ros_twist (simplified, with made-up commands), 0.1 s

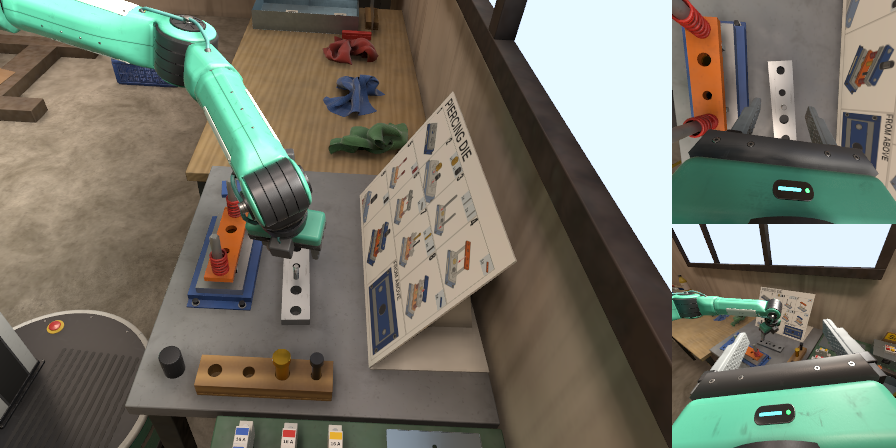R 451 -312 411, 77 62 -15, 63 -77 11, 110. L 686 19 96, 3 41 -91, 100 -8 0, 66. Camera 785 -515 671, -4 72 -69, 99 11 5

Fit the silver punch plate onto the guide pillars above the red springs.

right_twist: {linear: {x: 0.000, y: 0.000, z: 0.000}, angular: {x: 0.00, y: 0.00, z: 0.00}}
right_gripper: {position: 0.110}
left_twist: {linear: {x: 0.003, y: 0.002, z: -0.139}, angular: {x: -0.05, y: -0.01, z: 0.67}}
left_gripper: {position: 0.066}
